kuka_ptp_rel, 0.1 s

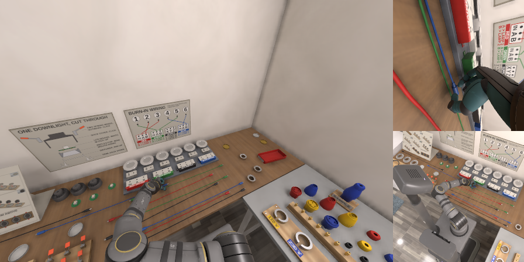R joints -73 77 -59 97 30 18 12, 536 100 9, 1 -55 -84, 100 1 0, 10, tips 14 23 91, 15 55 92, 5 37 63. Torso joints 567. Base. Camera 20 123 757, 75 -34 -57, -42 -91 0

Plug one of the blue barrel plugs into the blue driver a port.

PTP_REL {A1 -0.03, A2 0.28, A3 0.19, A4 0.06, A5 0.09, A6 -0.24, A7 0.19}
GRIP(10.7)
